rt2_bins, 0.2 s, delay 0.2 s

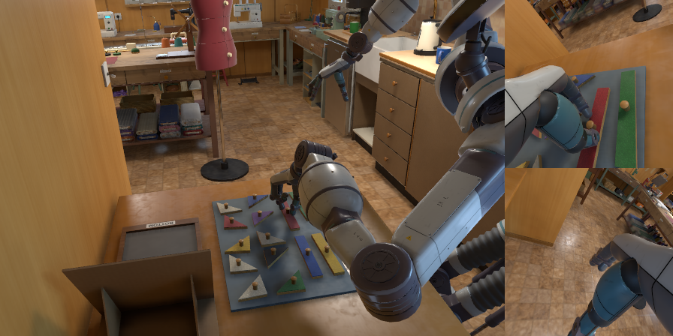R 560 -546 224, 0 0 -100, 100 0 0, 119, tips 21 -14 152, 30 130 154, 6 130 155. L 633 74 39, 0 -1 -100, -86 51 0, 12, tips 21 -35 153, 23 -81 155, 8 -55 93. Base. Camera 433 1197 738, 24 -87 -44, -97 -25 -4

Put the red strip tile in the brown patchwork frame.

0 128 128 128 128 128 128 0 128 128 128 128 128 128 128 128 128 128 128 128 128 128 128 243 128 123 128 129 132 128 128 128 128 128 128 128
